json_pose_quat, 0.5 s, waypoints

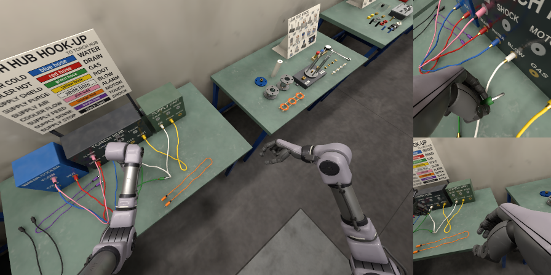R 420 -242 278, -28 63 -72, 95 27 -14, 23, tips 15 28 124, 22 66 125, 5 66 125, -11 40 66, -27 38 59. L 474 374 88, 36 -36 -86, 44 -74 50, 10, tips 15 -34 124, 22 -59 125, 5 -59 125, -12 -43 56, -28 -40 51. Base. Head 0 64. Camera 222 0 873, 44 0 -90, 0 -100 0
{"right": {"position": [0.420, -0.242, 0.278], "rotation": [0.334, -0.582, -0.722, -0.171], "gripper": 0.023, "thumb": [0.015, 0.028, 0.124], "index": [0.022, 0.066, 0.125], "middle": [0.005, 0.066, 0.125], "ring": [-0.011, 0.040, 0.066], "little": [-0.027, 0.038, 0.059]}, "left": {"position": [0.474, 0.374, 0.088], "rotation": [0.232, 0.925, 0.273, 0.129], "gripper": 0.010, "thumb": [0.015, -0.034, 0.124], "index": [0.022, -0.059, 0.125], "middle": [0.005, -0.059, 0.125], "ring": [-0.012, -0.043, 0.056], "little": [-0.028, -0.040, 0.051]}, "base": [0.000, 0.000, 0.000], "head": [0.000, 1.116]}

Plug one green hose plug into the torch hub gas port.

{"right": {"position": [0.420, -0.243, 0.278], "index": [0.023, 0.066, 0.125], "middle": [0.005, 0.066, 0.126], "ring": [-0.012, 0.040, 0.065], "little": [-0.026, 0.037, 0.059]}, "left": {"position": [0.520, 0.391, 0.056], "rotation": [0.224, 0.909, 0.320, 0.144], "gripper": 0.000, "thumb": [0.017, -0.047, 0.120], "index": [0.021, -0.052, 0.123], "middle": [0.005, -0.053, 0.122], "little": [-0.027, -0.039, 0.051]}, "head": [0.001, 1.116]}
